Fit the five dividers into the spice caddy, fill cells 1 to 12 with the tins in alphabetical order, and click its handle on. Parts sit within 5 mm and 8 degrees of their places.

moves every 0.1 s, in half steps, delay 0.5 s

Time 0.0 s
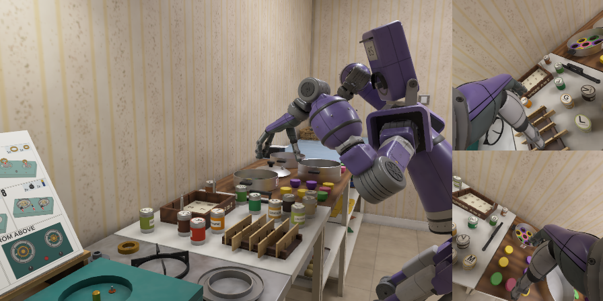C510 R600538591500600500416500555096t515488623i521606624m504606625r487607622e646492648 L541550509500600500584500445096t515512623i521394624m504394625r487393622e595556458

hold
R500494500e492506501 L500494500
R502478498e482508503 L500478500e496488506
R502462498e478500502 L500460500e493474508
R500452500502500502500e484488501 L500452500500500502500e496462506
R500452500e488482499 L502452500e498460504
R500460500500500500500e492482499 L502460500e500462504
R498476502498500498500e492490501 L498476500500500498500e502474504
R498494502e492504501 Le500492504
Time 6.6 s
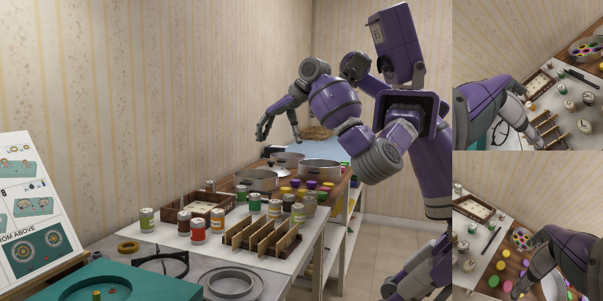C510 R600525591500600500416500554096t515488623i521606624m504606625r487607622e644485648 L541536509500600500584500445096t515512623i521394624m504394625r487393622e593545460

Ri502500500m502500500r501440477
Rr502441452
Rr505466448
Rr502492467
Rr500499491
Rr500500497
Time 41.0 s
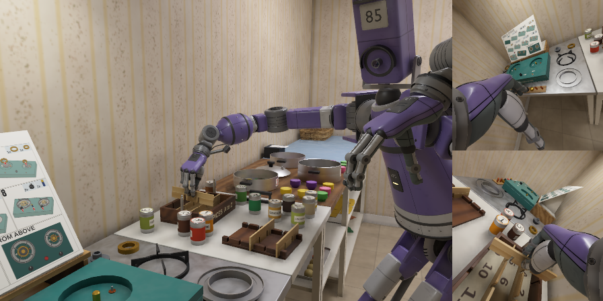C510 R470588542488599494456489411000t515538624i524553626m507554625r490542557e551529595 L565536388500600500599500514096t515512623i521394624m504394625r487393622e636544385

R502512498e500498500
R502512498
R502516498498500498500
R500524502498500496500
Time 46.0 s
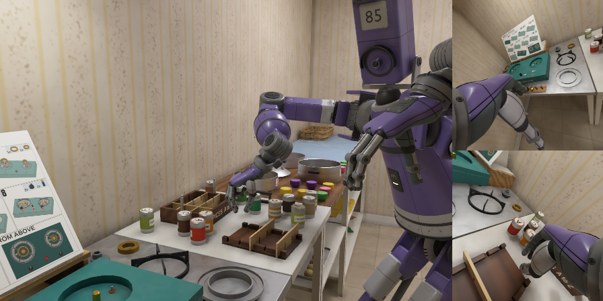C510 R514590505498600500401498516016t515531624i524562626m506562625r490540566e542517572 L565536388500600500599500514096t515512623i521394624m504394625r487393622e636544385

R521526482500520498500
R511522491498512500500
hold
R500500498
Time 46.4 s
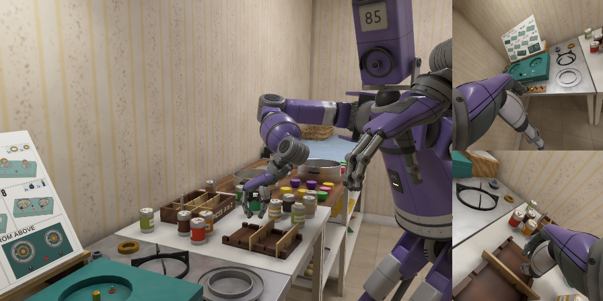C510 R524592497499600500409499542016t515531624i524562626m506562625r490540566e540518557 L565536388500600500599500514096t515512623i521394624m504394625r487393622e636545385

R500500498500500500500
R500500500
hold
hold
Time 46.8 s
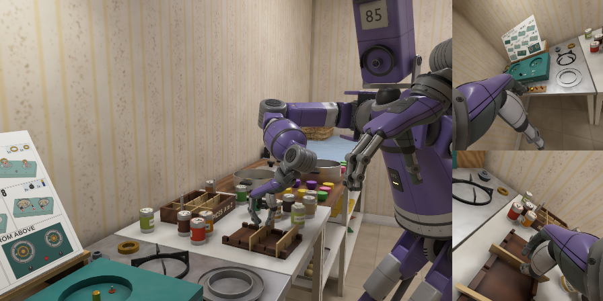C510 R527596495500600500414500552016t515531624i524562626m506562625r490540566e540522551 L565536388500600500599500514096t515512623i521394624m504394625r487393622e636545385

R500502500
R500514500
R502526500
R502528500
R500524500
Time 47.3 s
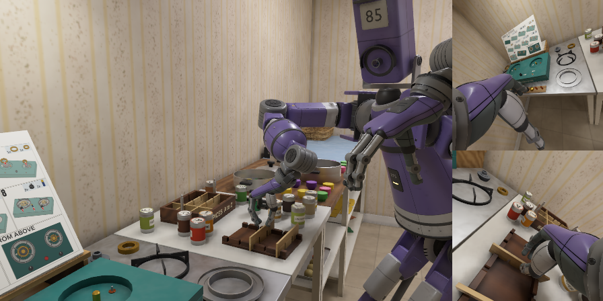C510 R527596495500600500414500552016t515531624i524562626m506562625r490540566e540522551 L565536388500600500599500514096t515512623i521394624m504394625r487393622e636544385

R500514500
hold
hold
hold
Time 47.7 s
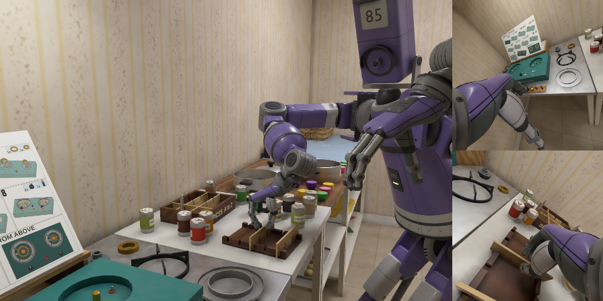C510 R528600495500600500414500552016t515531624i524562626m506562625r490540566e540525551 L565536388500600500599500514096t515512623i521394624m504394625r487393622e636544385

Rt500504500i499494499m500496500
hold
Rt500504500i500494500m500495500
Rt500504500i500496500m500495500
Rt500504500i500496500m500495500
Rt500504500i500495500m500495500
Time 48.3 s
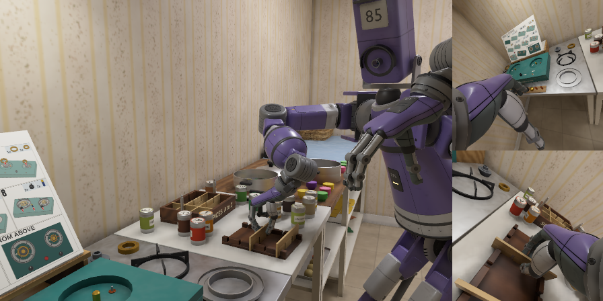C510 R528602495500600500414500552016t515531624i524562626m506562625r490540566e541526550 L565536388500600500599500514096t515512623i521394624m504394625r487393622e636544385

Rt499500500i500499500m500497500
Rt500506498i499497499m500498499
Rt501512495i498495497m499496497r500500497
Rt502516494i498493497m499494496
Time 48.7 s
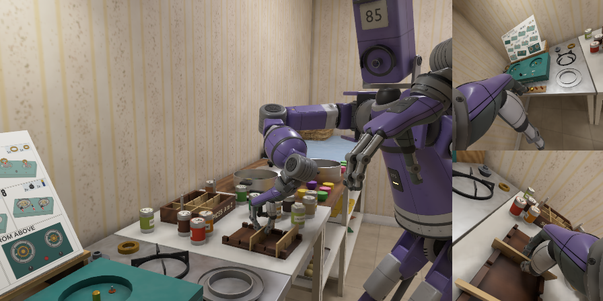C510 R528602495500600500414500552005t515536624i524555625m506556625r490540566e541526550 L565536388500600500599500514096t515512623i521394624m504394625r487393622e636544385

R498488502500496500500r500500497
R493464508500492500500i498492497m500493496r500500497
R485454519502482500500m500493497e497458536
R471464534502470500500r500500497e500456556
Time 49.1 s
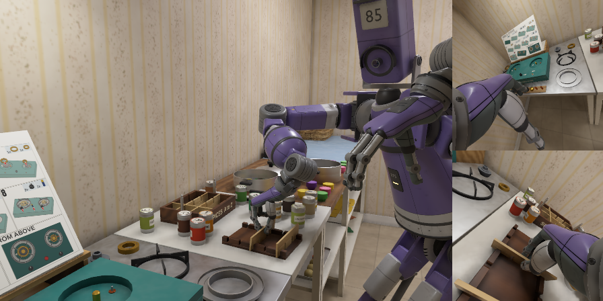C510 R527602495500600500414500552002t515537624i524554626m507554626r490540565e541526550 L565536388500600500599500514096t515512623i521394624m504394625r487393622e636544385

R465476543502466500500e505466569
R458480547502464500500i499492497r500501497e510468579
R460486547502462500500
R460486545502462500500
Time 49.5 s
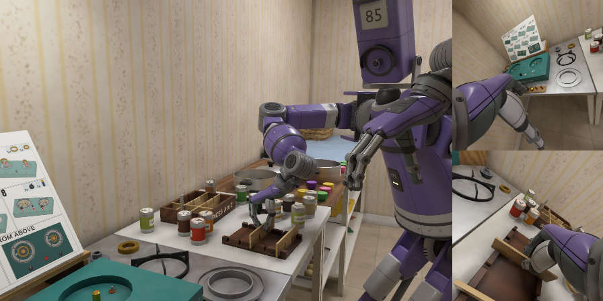C510 R526597496500600500412500547000t515539624i523554625m506554625r490540561e540521555 L565536388500600500599500514096t515512623i521394624m504394625r487393622e636545385

R460488547502462500500t501514495r500501498
R460486547502462502500
R460488549502464502500
R460490547500464502500e529488562
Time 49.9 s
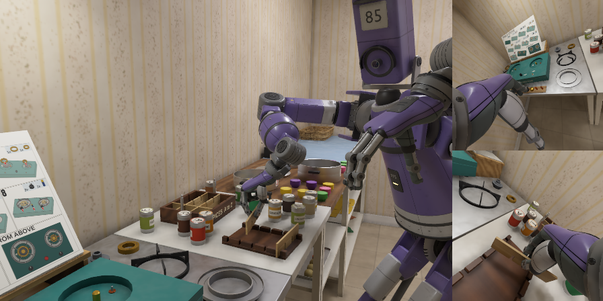C510 R518592505499600502403499523000t515539624i523554625m507554625r490541558e542514570 L565536388500600500599500514096t515512623i521394624m504394625r487393622e636544385

R460490547500464502500
R460488545502464502500
R458490547502462502500
R460492549502462500500e527504542
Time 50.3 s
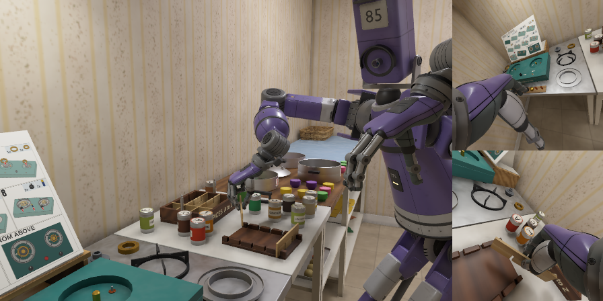C510 R510589516498600503400498494000t515539624i524554625m507554625r490542556e547512587 L565536388500600500599500514096t515512623i521394624m504394625r487393622e636545385

R460492549500462500500e523510536
R460494549500462502500e521518534
R460494549502462504500e516520525
R460494549502462502500
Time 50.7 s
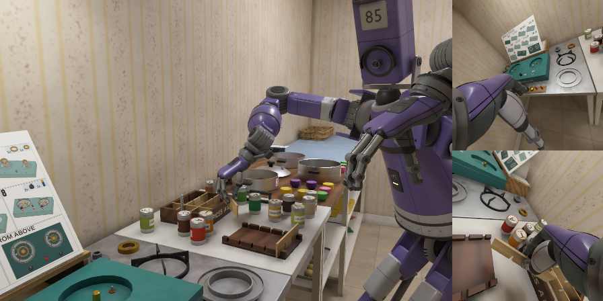C510 R501587526496600503406497466000t515539624i524554625m507554625r490542556e554510598 L565536388500600500599500514096t515512623i521394624m504394625r487393622e636545385

R458494547500462504500
R458500547500462504500
R460500547502464502500
R462502545502464502500
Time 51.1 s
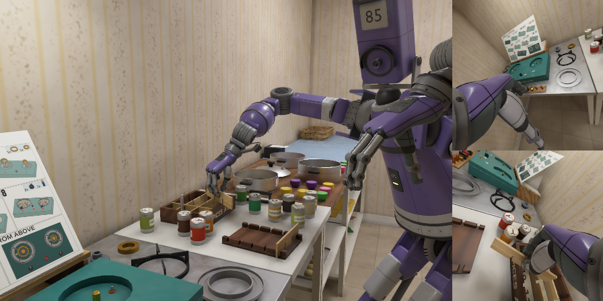C510 R492586537495600502419497441000t515539624i524554625m507554625r490542556e559514606 L565537388500600500599500514096t515512623i521394624m504394625r487393622e636545385

R471508534500470502500
R480518525500476502500
R489518513500486502500
R496510506
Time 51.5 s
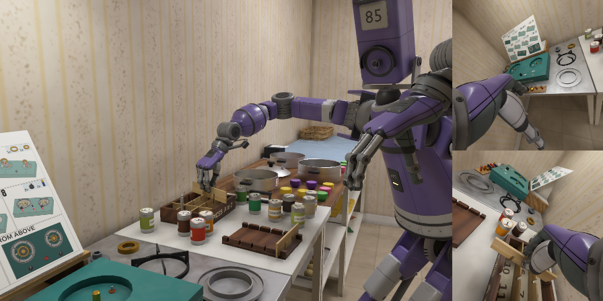C510 R483585547492600501438495421000t515539624i524554625m507554625r490542556e559520607 L565536388500600500599500514096t515512623i521394624m504394625r487393622e636545385

R500502500
hold
hold
hold
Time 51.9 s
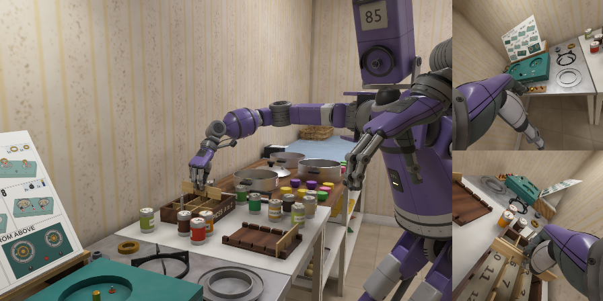C510 R477587554491600499456495411000t515539624i524554625m507554625r490542556e556526604 L565536388500600500599500514096t515512623i521394624m504394625r487393622e636545385

hold
hold
R498500498502498500500
R496502496506500500500t502513496m499492496r500501500
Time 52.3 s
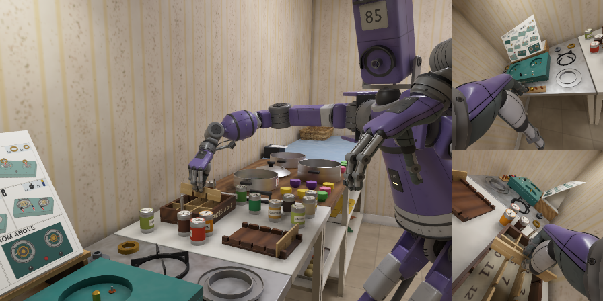C510 R477588554491600498456495410000t515539624i524554625m507554625r490542556e556526604 L565536388500600500599500514096t515512623i521394624m504394625r487393622e636545385

R496504498
R500506500
R502512500
R500514500
R500512500
R502512498
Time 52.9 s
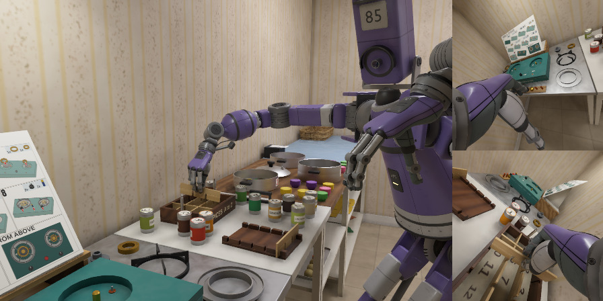C510 R476588554490600501457497410000t516538624i524554625m507554625r490543556e555526603 L565536388500600500599500514096t515512623i521394624m504394625r487393622e636545385

R504514498
R502516500498500498500
R500524500498500496500e491508489
R498532500496500494500
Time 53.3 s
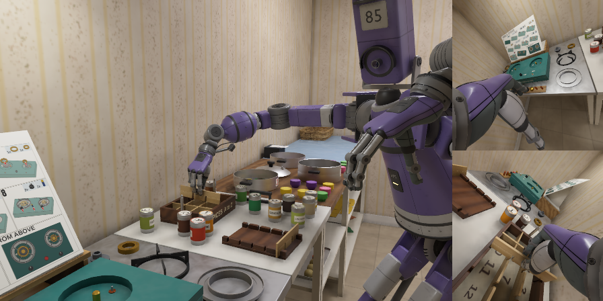C510 R476591554491600501456497410000t516538624i524554625m507554625r490543556e555527602 L565536388500600500599500514096t515512623i521394624m504394625r487393622e636545385

R496536500497498492500
R496538502497500490500
R498524502496500494500
hold
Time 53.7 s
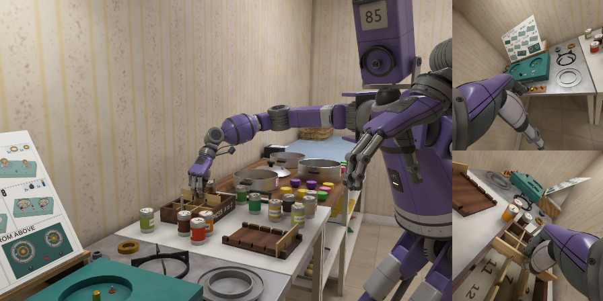C510 R476595554492600500456497410000t515538624i524553625m506554625r490543556e555529601 L565536388500600500599500514096t515512623i521394624m504394625r487393622e636545385

hold
hold
Rt502511497i499494498m499495498
Rt501504499i500498499m500498499
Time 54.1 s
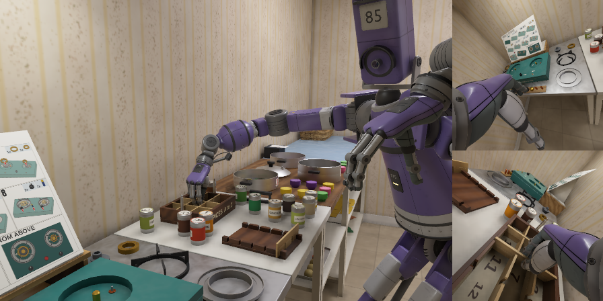C510 R476601554498600497457497410000t515538624i524553625m506553625r490543556e552534597 L565536388500600500599500514096t515512623i521394624m504394625r487393622e636545385

Rt500499500i500501500m500501500
R498502500t500499500m500501500
Rt500498500i499502500m500502500
Rt500498500i500502500m500502500
Rt500494500i500507500m500507500r500499502
Rt500495500r500499505
Rt500497500r500497506
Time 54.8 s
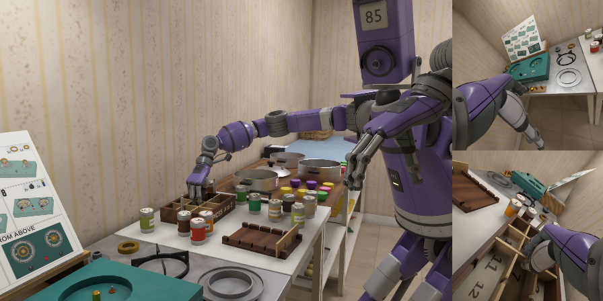C510 R476601554498600497457497410003t515537624i524555625m507555625r490543556e552534597 L565536388500600500599500514096t515512623i521394624m504394625r487393622e636545385

Rr500498506
R500498500r500499505
R500496500r500500504
R502492500
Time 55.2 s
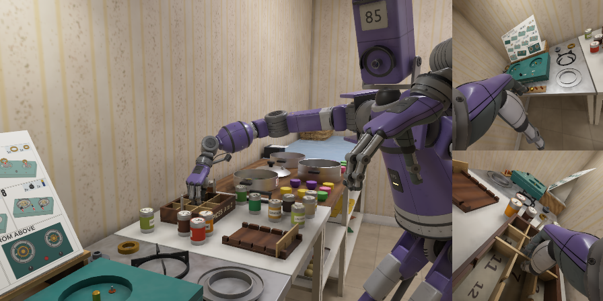C510 R476602554498600497457497410011t515533624i524559625m506559625r490543557e552534597 L565536388500600500599500514096t515512623i521394624m504394625r487393622e636545385

R506474494500506500500
R513458487500512500500
R529462468502522500500e521452534
R546478453502532500500e520444532
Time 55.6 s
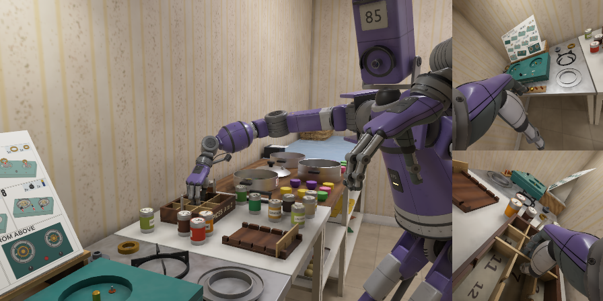C510 R476601554498600497457497410016t515531624i524562625m506562625r490540564e552534597 L565536388500600500599500514096t515512623i521394624m504394625r487393622e636545385

R552488448500536498500e515440519
R554492446498536498500
R552494448498534498500e502450496
R550496450498534498500e500478496
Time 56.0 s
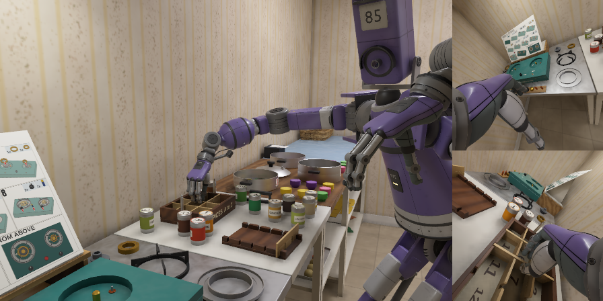C510 R478595552498600498451497413016t515531624i524562625m506562625r490540566e555527602 L565536388500600500599500514096t515512623i521394624m504394625r487393622e636545385

R550496448500534498500e498504498
R552496446500536498500e492518493
R552496446500538500500e485516483
R552494444500540500500e476510468
